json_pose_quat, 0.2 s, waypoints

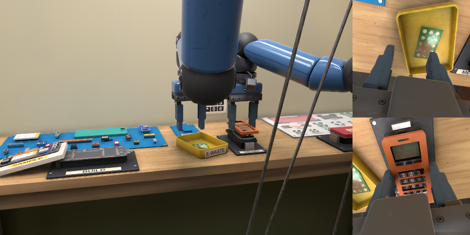R 410 -154 63, 0 0 -100, -35 -94 0, 52. L 448 3 76, 0 0 -100, -35 -94 0, 51. Base. Camera -291 524 340, 81 -52 -26, -54 -84 -1
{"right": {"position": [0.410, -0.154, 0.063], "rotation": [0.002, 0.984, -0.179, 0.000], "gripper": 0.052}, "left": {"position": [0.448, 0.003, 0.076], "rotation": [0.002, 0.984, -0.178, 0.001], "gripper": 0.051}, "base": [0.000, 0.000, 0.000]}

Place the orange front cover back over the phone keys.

{"right": {"position": [0.411, -0.152, 0.055], "rotation": [0.000, 0.984, -0.179, 0.001], "gripper": 0.043}, "left": {"position": [0.448, 0.005, 0.076], "rotation": [0.000, 0.984, -0.179, 0.001]}}
